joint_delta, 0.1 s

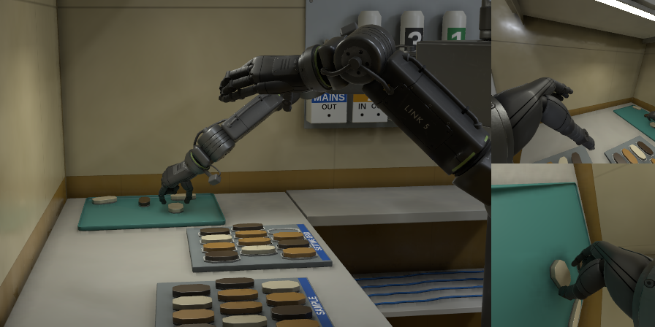R joints 90 86 -122 88 32 -47 51, 430 -649 831, -20 -49 -85, 93 -37 0, 28, tips 12 11 105, 12 67 106, 5 36 62, -9 33 55, -18 33 50. L joints 60 25 -30 96 78 -62 33, 574 9 1152, -9 -78 -62, -87 36 -33, 81, tips 13 10 103, 18 -89 104, 3 -89 105, -11 -90 102, -24 -88 86. Torso joints 695. Base. Camera 1124 960 1256, -48 -86 -19, -87 49 0

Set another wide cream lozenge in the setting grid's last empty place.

R490494495493492509516494t500505500i500495500m500500500r500500499l500500500 B500500500
